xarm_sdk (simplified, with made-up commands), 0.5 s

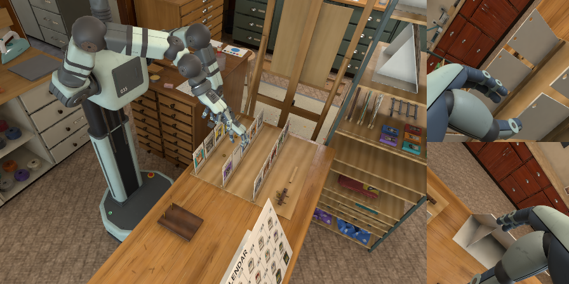R 562 -24 455, 0 0 -100, 100 0 0, 81, tips 13 -11 103, 20 89 104, 5 90 105, -9 34 56. L 550 199 169, 11 1 -99, -99 -10 -11, 32, tips 13 -17 104, 20 -61 106, 5 -62 105, -9 -34 55. Base. Camera 915 -620 1048, -37 61 -71, 83 55 4
right.set_servo_cartesian([561.7, -24.1, 455.0, -179.9, 0.1, 90.0])
right.set_gripper_position(850)
right.move_thumb(12.6, -10.6, 103.2)
right.move_index(19.9, 88.9, 104.3)
right.move_middle(5.2, 89.6, 105.3)
right.move_ring(-8.5, 34.0, 55.6)
left.set_servo_cartesian([550.3, 199.0, 168.6, -173.6, -0.3, -84.5])
left.set_gripper_position(342)
left.move_thumb(12.8, -16.7, 104.3)
left.move_index(19.7, -61.5, 105.5)
left.move_middle(5.2, -62.0, 105.3)
left.move_ring(-8.7, -33.7, 55.2)
base.move(0.0, 0.0, 0.0)

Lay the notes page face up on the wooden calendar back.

right.set_servo_cartesian([561.8, -24.3, 455.0, -179.9, 0.1, 90.0])
right.move_thumb(12.5, -10.3, 103.3)
right.move_middle(5.3, 89.6, 105.3)
right.move_ring(-8.6, 33.4, 56.0)
left.set_servo_cartesian([547.8, 200.5, 137.7, -173.4, 0.0, -85.0])
left.set_gripper_position(151)
left.move_thumb(12.9, -23.8, 104.3)
left.move_index(19.8, -49.6, 105.6)
left.move_middle(5.2, -52.2, 105.3)
left.move_ring(-8.7, -33.7, 55.1)
base.move(-0.1, 0.0, 0.0)
